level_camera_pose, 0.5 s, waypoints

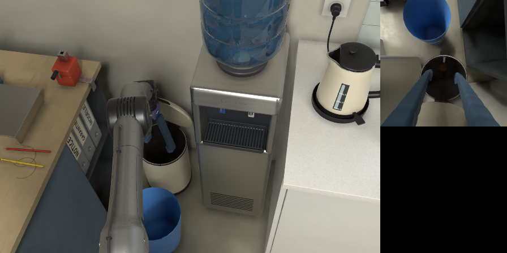R -268 1639 1066, 0 100 5, -89 -2 46, 102. Camera 2027, -6 82 57, 100 7 0
R433910516500600505411498546102

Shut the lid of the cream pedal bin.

R434863519500600502412499547102
